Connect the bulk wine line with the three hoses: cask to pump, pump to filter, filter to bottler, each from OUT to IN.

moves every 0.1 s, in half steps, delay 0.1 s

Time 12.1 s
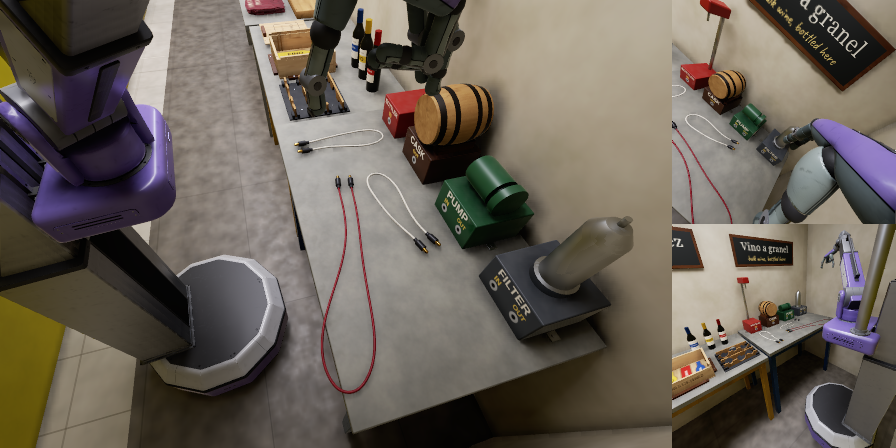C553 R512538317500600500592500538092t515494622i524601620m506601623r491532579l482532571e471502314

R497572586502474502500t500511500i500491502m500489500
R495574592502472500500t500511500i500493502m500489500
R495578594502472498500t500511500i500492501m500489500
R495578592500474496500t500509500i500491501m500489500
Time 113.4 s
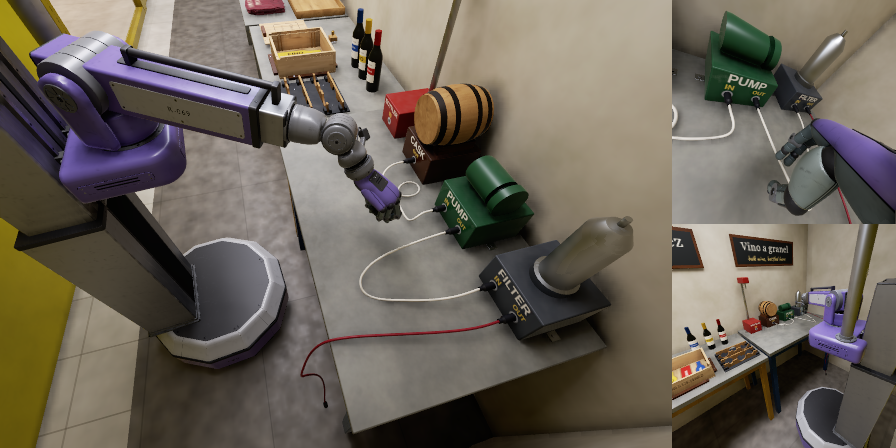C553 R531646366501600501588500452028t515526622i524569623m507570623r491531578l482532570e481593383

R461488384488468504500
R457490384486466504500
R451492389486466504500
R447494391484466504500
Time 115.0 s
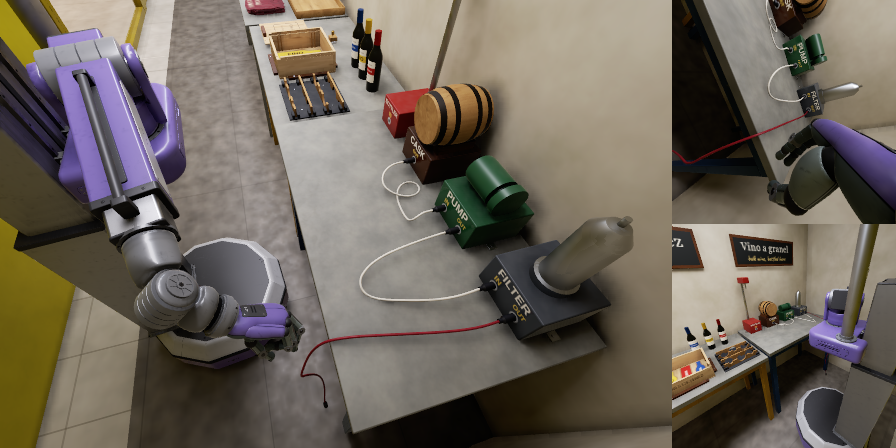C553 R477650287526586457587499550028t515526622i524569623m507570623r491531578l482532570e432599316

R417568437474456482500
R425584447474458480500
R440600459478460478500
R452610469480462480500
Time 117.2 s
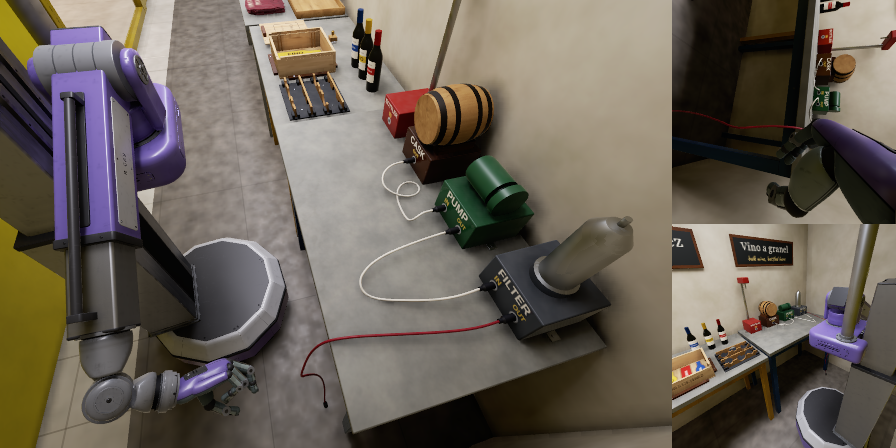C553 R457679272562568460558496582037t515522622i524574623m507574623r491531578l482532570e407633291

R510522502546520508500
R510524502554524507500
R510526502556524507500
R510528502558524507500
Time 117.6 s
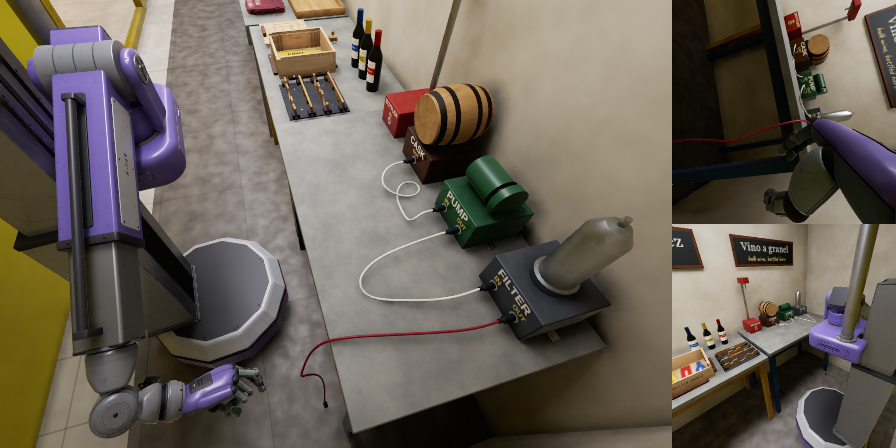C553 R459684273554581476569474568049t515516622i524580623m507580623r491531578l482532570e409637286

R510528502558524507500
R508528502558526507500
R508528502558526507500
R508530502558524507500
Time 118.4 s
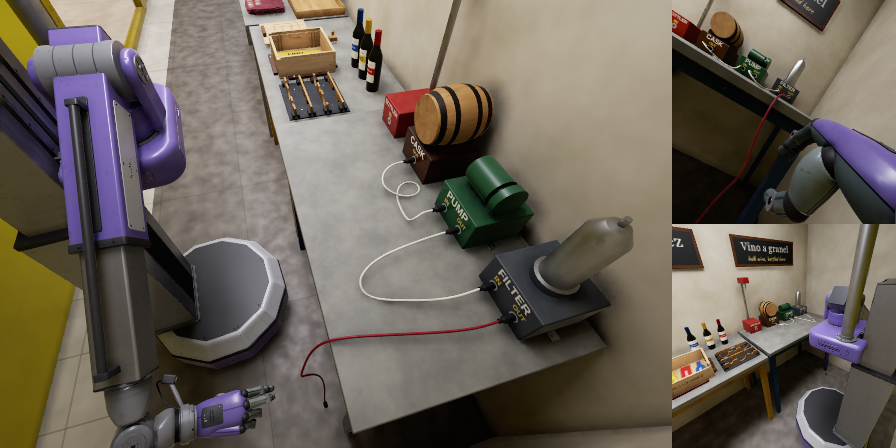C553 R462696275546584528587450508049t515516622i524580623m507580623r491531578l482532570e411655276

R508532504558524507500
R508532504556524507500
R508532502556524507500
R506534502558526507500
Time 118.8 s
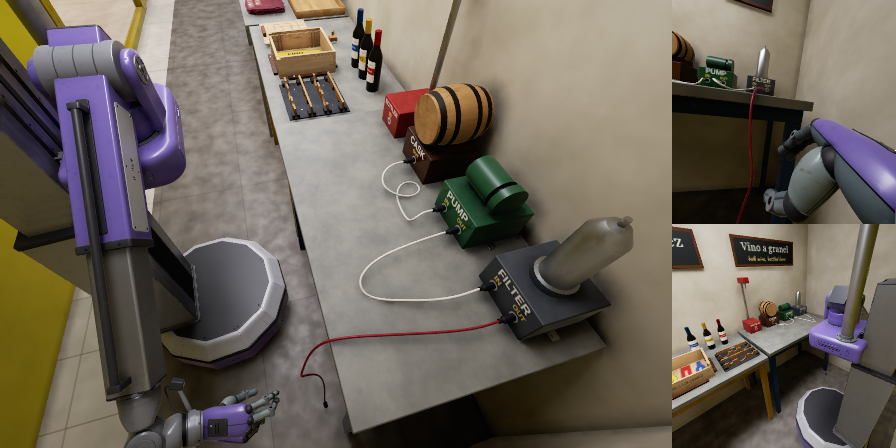C553 R463702276549570552587459474049t515516622i524580623m507580623r491531578l482532570e410666275

R506534504558526507500
R506536506558526507500
R506534504556524507500
R506532504552522507500
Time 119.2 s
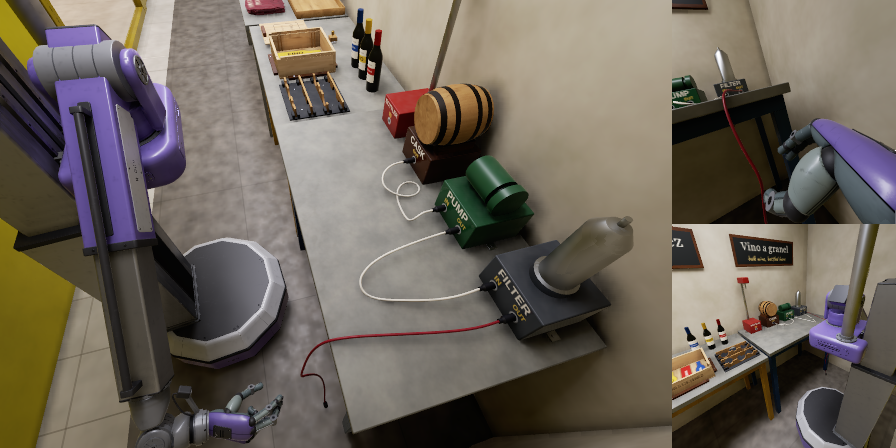C553 R465708277556549567582479447049t515516622i524580623m507580623r491531578l482532570e409677276

R504524504542518506500
R502518506530514504500
R502510504518508504500
R502504502508504502500
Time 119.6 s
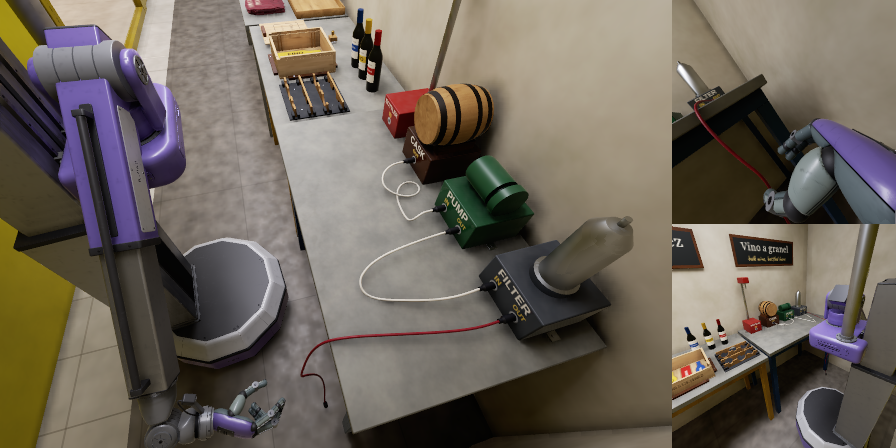C553 R466713278563532571575498434049t515516622i524580623m507580623r491531578l482532570e408685278

hold
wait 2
R500502502
R500508502e498508498
R500516502
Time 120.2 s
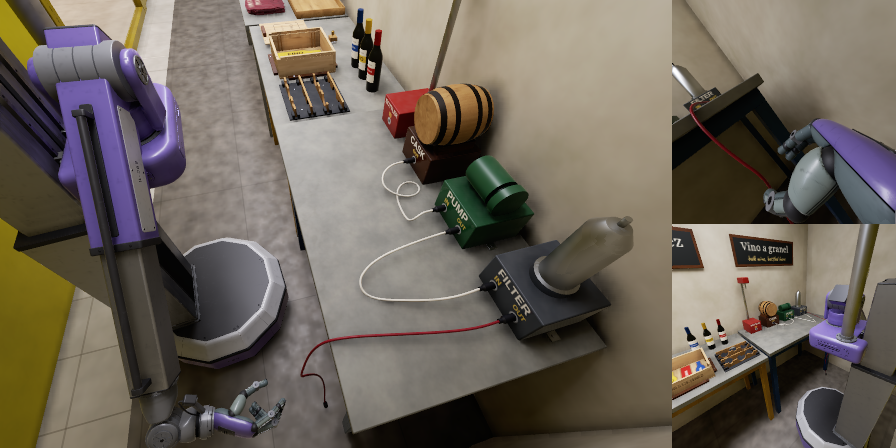C553 R466713278563531571575500434049t515516622i524580623m507580623r491531578l482532570e408685279

R500522500e500524500
R500528500e500530498
R500538500e500540500
R500542502e500544500
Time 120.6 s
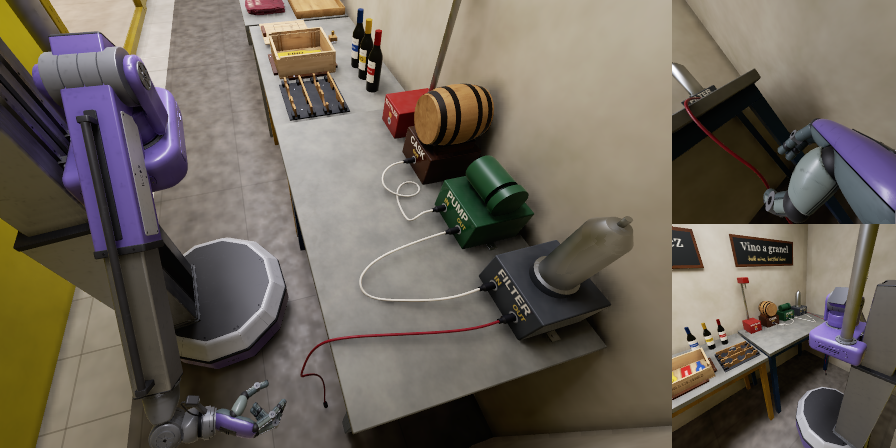C553 R466718278563531571575500434049t515516622i524580623m507580623r491531578l482532570e408690279

R500548502e500548500
R500554502e500554500
R502558502e500558500
R502550502e500552500
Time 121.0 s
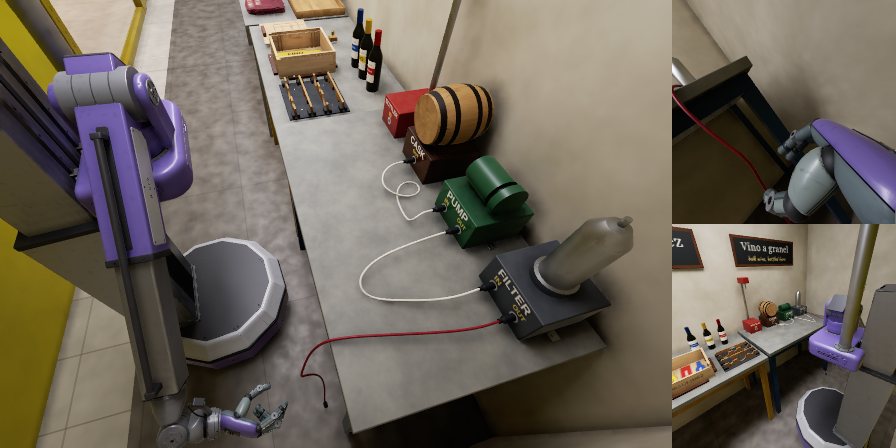C553 R466727278563531571575500434049t515516622i524580623m507580623r491531578l482532570e408700279

R500546500e500546498
R500548500e500548498
R500552500e500552498
R500550502e500550500
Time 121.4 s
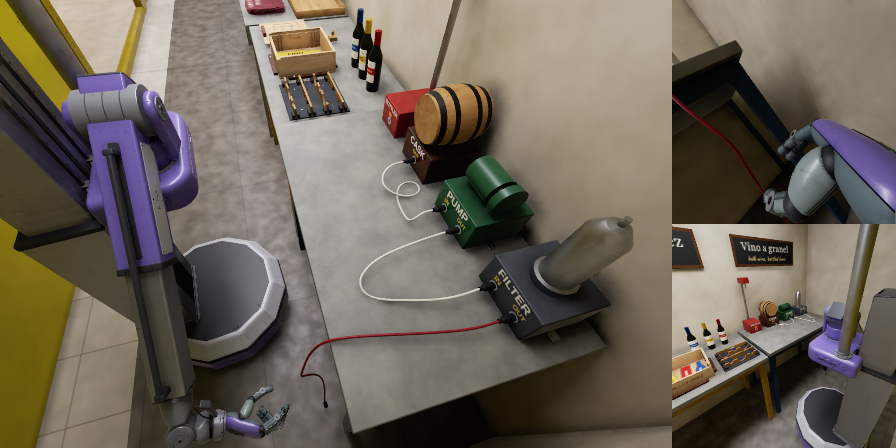C553 R466738278563531571575500434049t515516622i524580623m507580623r491531578l482532570e408710279

R500544502e500544500
R500540502e500540500
R502536500e500538500
R502534500e500536498
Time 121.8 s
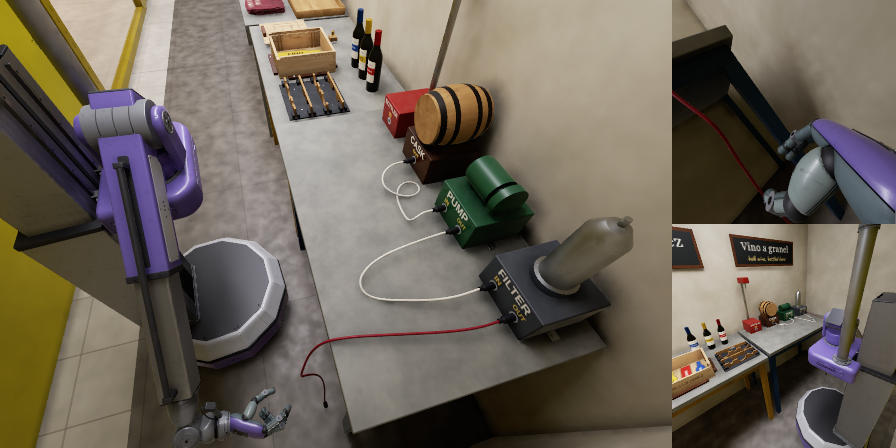C553 R466747278563531571575500434049t515516622i524580623m507580623r491531578l482532570e408719279

R500540500e500540498
R500548502e500548500
R500546502e500546500
R500540502e500540500
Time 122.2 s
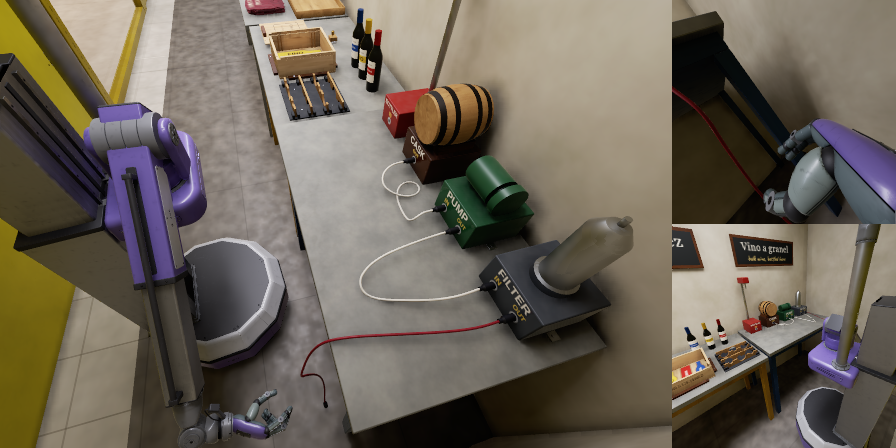C553 R466755278563531571575500434049t515516622i524580623m507580623r491531578l482532570e408728279

R500534500e498536498
R500540500e500542500
R500548500e500548498
R500550502e500550500
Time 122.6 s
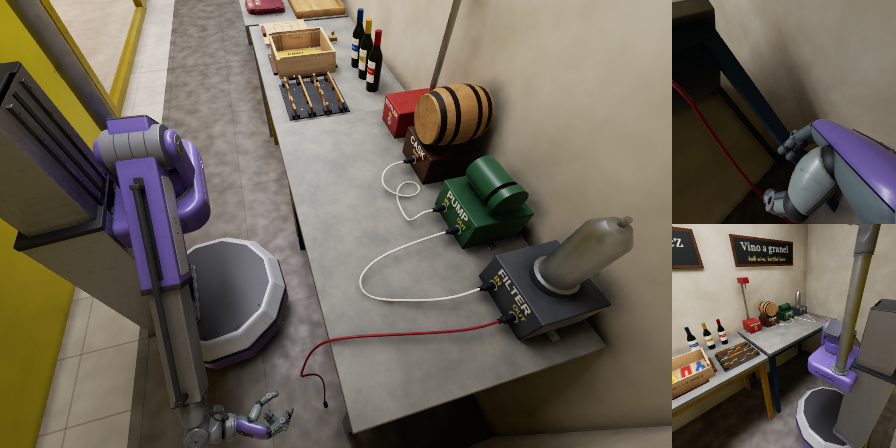C553 R466764278563531571575499434049t515516622i524580623m507580623r491531578l482532570e408736279

R500548502e500548500
R500544502e500544500
R502542500e502542498
R502544500e500546500
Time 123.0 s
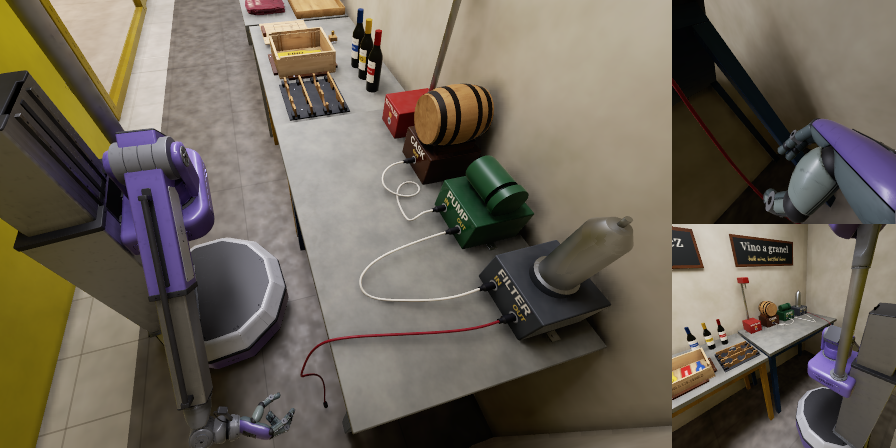C553 R466773278563531571575500434049t515516622i524580623m507580623r491531578l482532570e408746279

R500542500e500544500
R500544502e500544500
R500544502e500544500
R500546500e500548500
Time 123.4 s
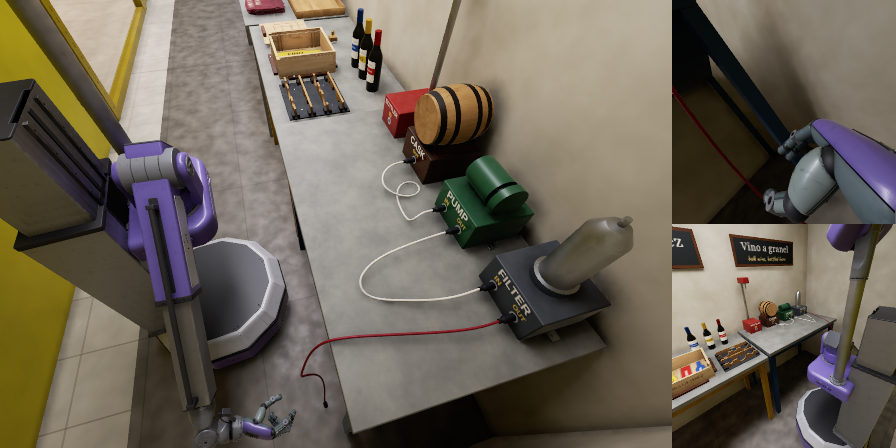C553 R466782278563531571575499434049t515516622i524580623m507580623r491531578l482532570e408754279

R500548500e498550500
R500546500e500548500
R500546502e500546500
R500546500e500548500
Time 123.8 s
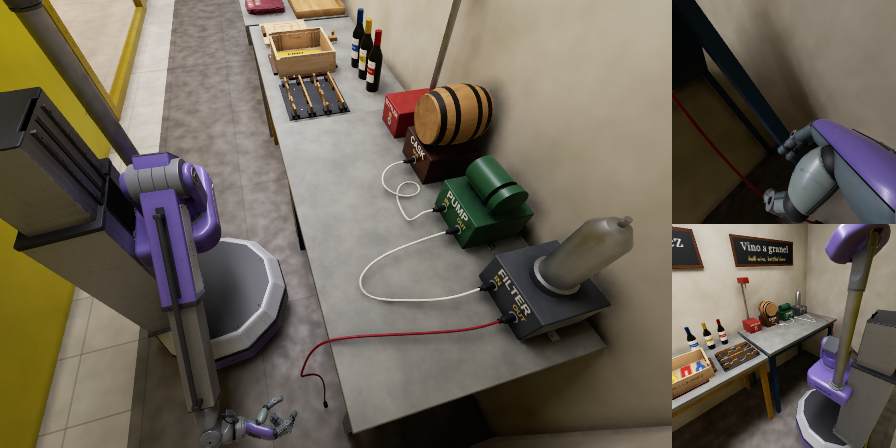C553 R466792278563531571575499434049t515516622i524580623m507580623r491531578l482532570e408764279

R500550500e500550498
R500550500e500550498
R500548502e500550500
R500546502e500546500
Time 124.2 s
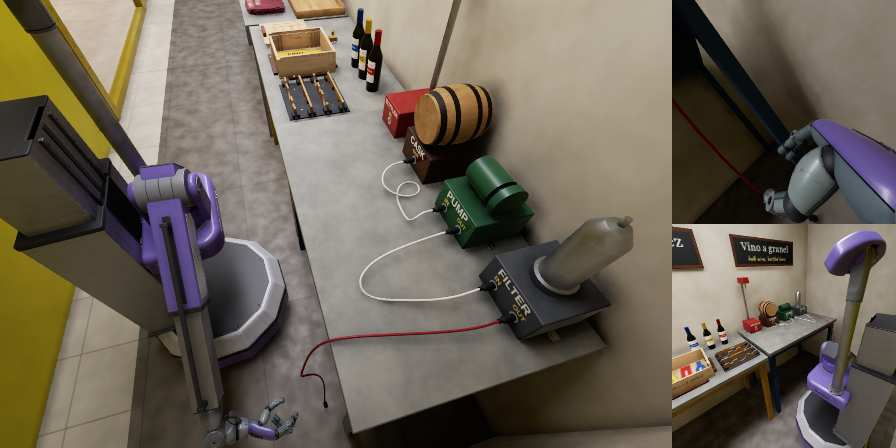C553 R466801278563531571575500434049t515516622i524580623m507580623r491531578l482532570e408774279

R500540500e500542500
R500536500e500538500
R500528500e500530500
R502520502
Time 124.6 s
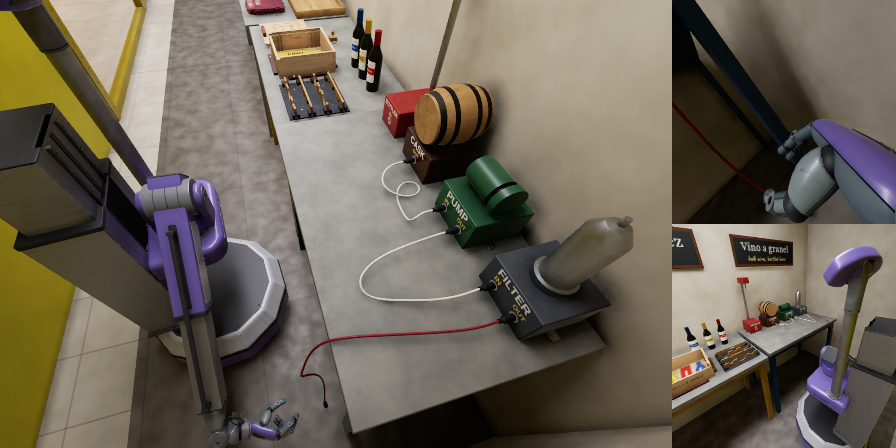C553 R466810278563531571575499434049t515516622i524580623m507580623r491531578l482532570e408782279

R502512500e500514500
R500506500
hold
hold
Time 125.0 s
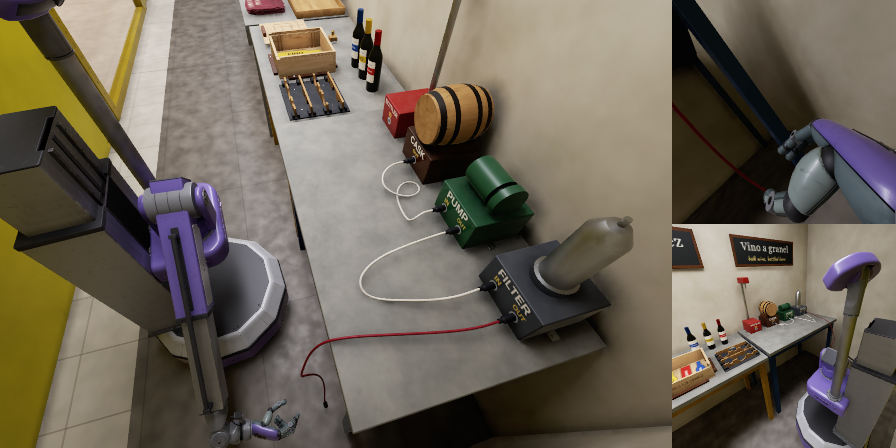C553 R466813278563531571575499434049t515516622i524580623m507580623r491531578l482532570e408785279

hold
R514504510500498500500t500505500i500497500m500496500
R530506520500494498500t500507500i500494500m500493500
R554510535500490498500i500491500
R574514547500486496500t500504500i500495500m500494500
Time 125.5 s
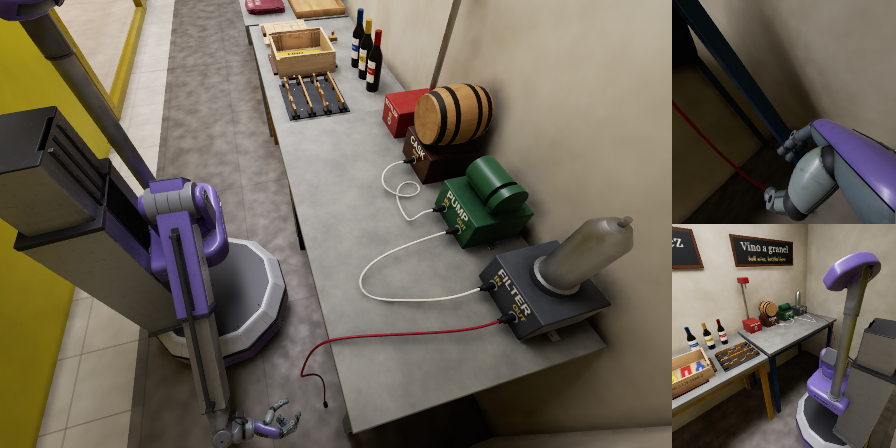C553 R468813279562531572576499435043t515519622i524577623m507577623r491531578l482532570e411786279

R587518555500484496500t500503500i500495500m500495500
R587518557500484494500t500503500
R569516549500490496500t501505498i500496499m500497499
R550512541500494498500t501514496i499492499m499493498r500499496l501499498
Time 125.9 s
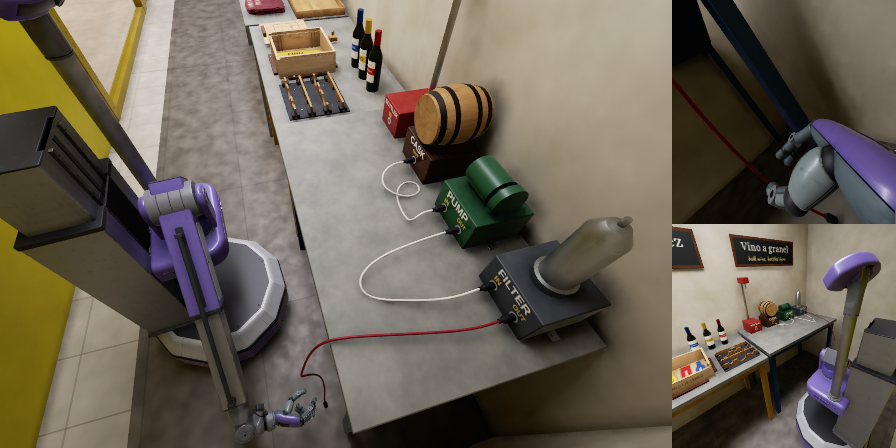C553 R484817290555529578582497443031t515524622i524570623m507570623r491531578l482532570e426790283

R534512536t500501500i501500500m499500500r500500499l500500501
R528510534i500502500
R522510532m500503501r500500501
R518508528500500500500i500502500
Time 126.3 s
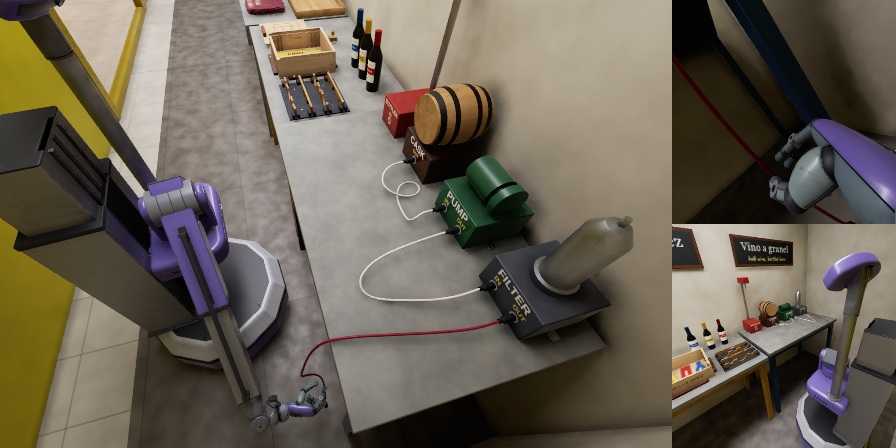C553 R492819297553528580584496445024t515529621i524567623m506568622r491531578l482532570e434793289

R510504518
hold
R500500500
hold
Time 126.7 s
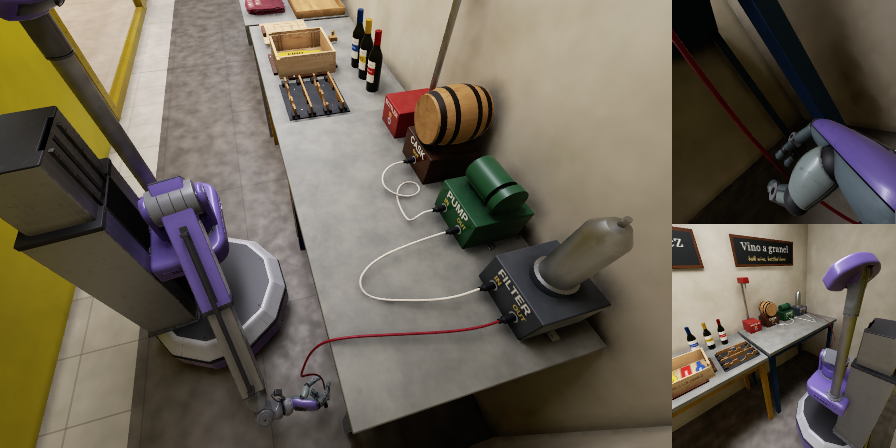C553 R494820301553528580584496445028t515526622i524569623m506569623r491531579l482532570e436794292

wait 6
Rt500504500i500499500m500497500
Rt500505500i500497500m500495500
Rt500505500
Rt500505500i500497500m500495500
Rt500504500i500497500m500495500
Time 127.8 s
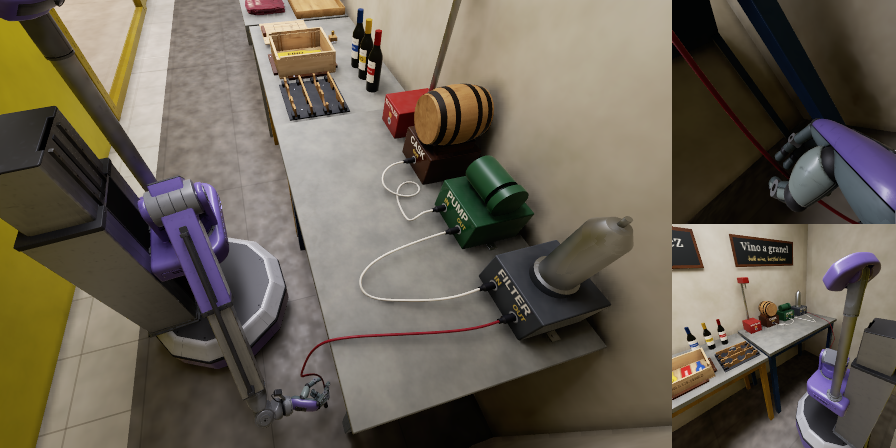C553 R494820301553528580584496445019t515531622i524567623m506564623r491531579l482532570e436794292

Rt500504500i500497500m500495500
Rt500504500i500497500m500495500
Rt500504500i500497500m500495500
Rt500504500i500497500m500495500
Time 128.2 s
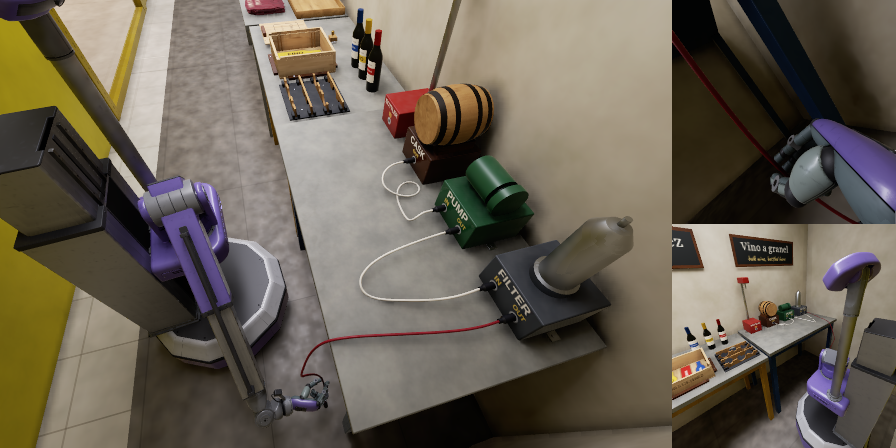C553 R494820301553528580584496445010t515536622i524563623m506558623r491531579l482532570e436794292

Rt500504500i500497500m500495500
Rt500505500i500496499m500495500
Rt500505499i500496499m500494499
Rt500507499m500493499
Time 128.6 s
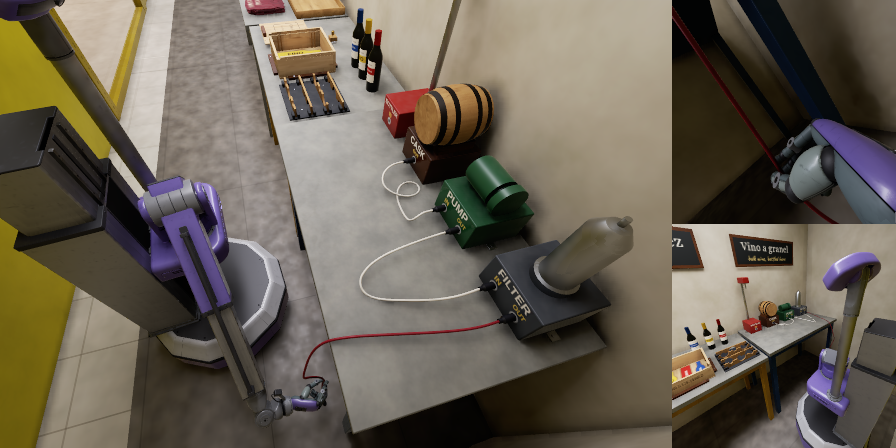C553 R494820301553528580584496445004t515538623i524559622m506555624r491531579l482532570e436794292

Rt500503499i500501500m500494499
Rm500497498
hold
hold
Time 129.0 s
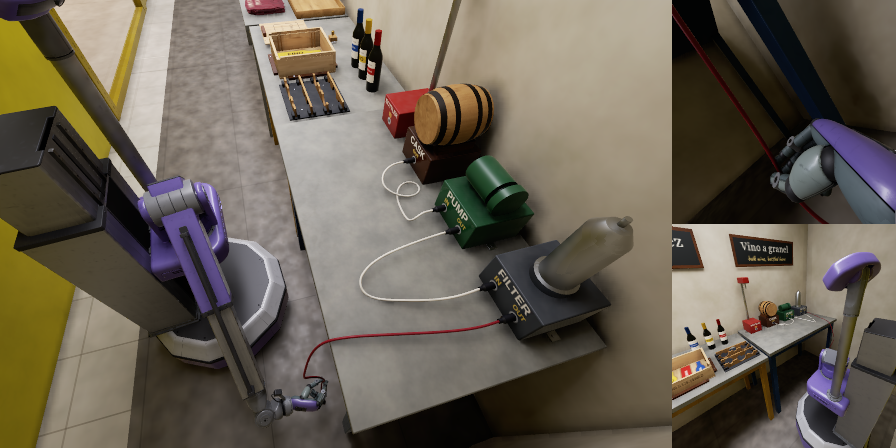C553 R494820301553528580584496445004t515537623i524559622m507554625r491531579l482532570e436794292

hold
Rt501510496i499502500m499492497r500500498l501500500
Rt502518493i499498500m499489495r500499496l501499497
Rt503524489i499494499m498485493l502499496
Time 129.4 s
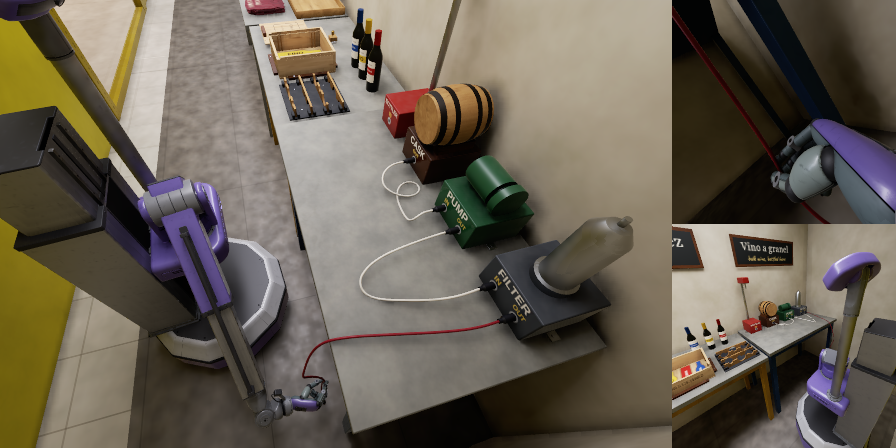C553 R494820301553528580584496445003t515539623i523560622m507554624r491531578l482532570e436794292

Rr500499496
R496494496498504500500i499494498r500499496l502500496
R488482490494510504500t504524489i499494498m502485493r500499496l501499496
R474464480490520510500r500499496l501499496
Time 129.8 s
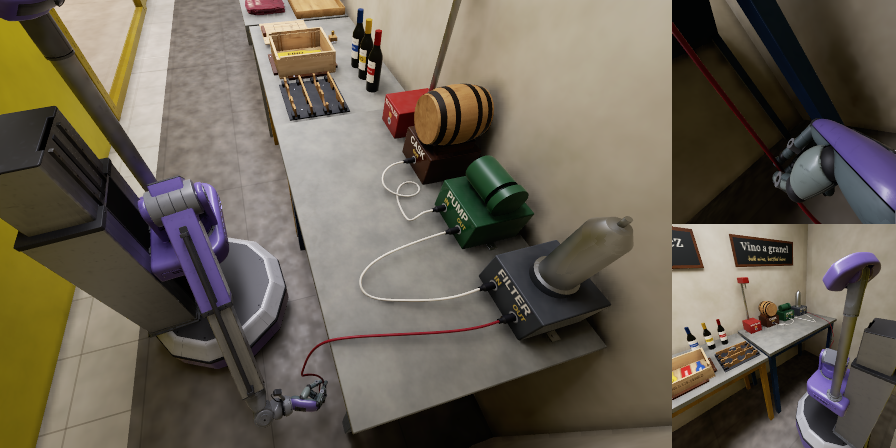C553 R494820300555529579583496444000t513540622i523557622m502553624r492530574l483531565e435794292

R460442468484532516500r500499496l501499496
R448424459478544522500r500499496
R442416455476550526500r500499496l500500498
R439410451478552530500r500499496l500501498
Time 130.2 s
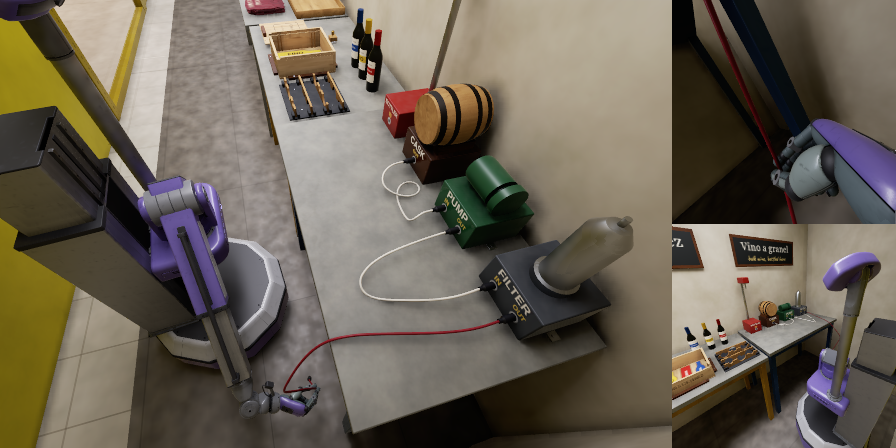C553 R486809293566544560568498427000t517541623i523558622m509554625r492529570l484530560e427778298

R439410451482552532500r500499496
R443412451484550532500r500500496l500501499
R446418455486550532500l500501499
R456430460490542528500
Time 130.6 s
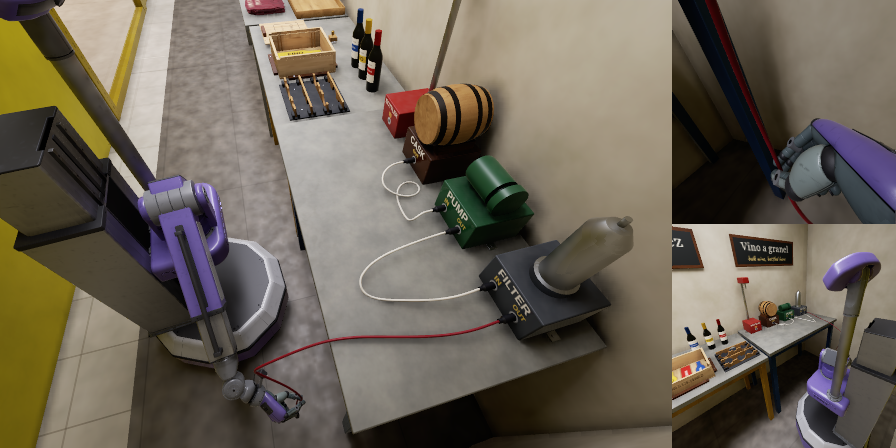C553 R474793282570564530540500408000t517541623i523557622m509554625r492528566l483531557e419752309

R470450472494530520500r500501497
R484468482496518512500
R494486492498508506500
hold
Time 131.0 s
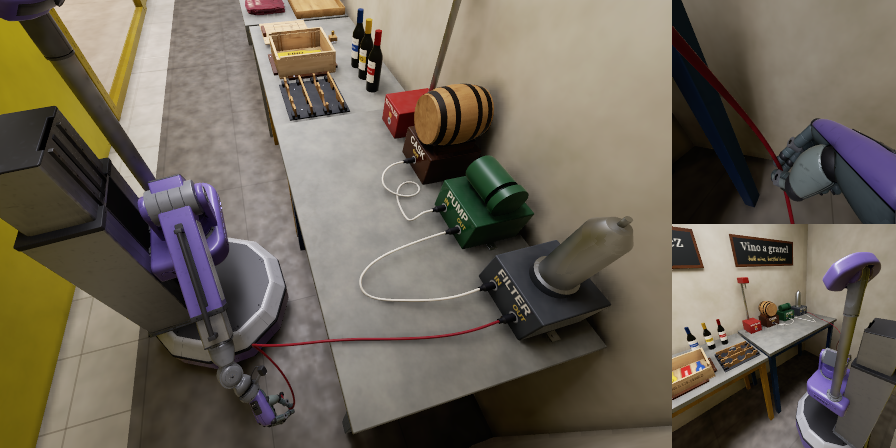C553 R469784276566574515522500402000t516541623i523557622m509554625r492529564l483531556e418737315

Ri499495499
hold
hold
Rt502524489i499494498m496483492
